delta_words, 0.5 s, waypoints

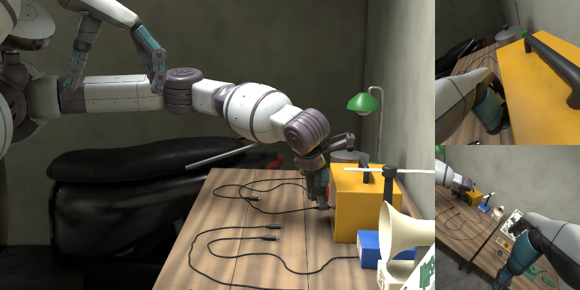R -173 130 1058, 0 100 0, 100 0 1, 119, tips 21 -14 152, 30 130 154, 6 130 155. L 270 519 1558, 17 98 -10, -2 -10 -100, 7, tips 24 -39 133, 26 -78 135, 9 -54 92. Base. Camera 558, 0 22 98, 100 0 0

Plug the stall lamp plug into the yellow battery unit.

R right 0 L left 5 down 4 near 1 cw 3 tipright 1 close 1t500499500i500501500m500500500
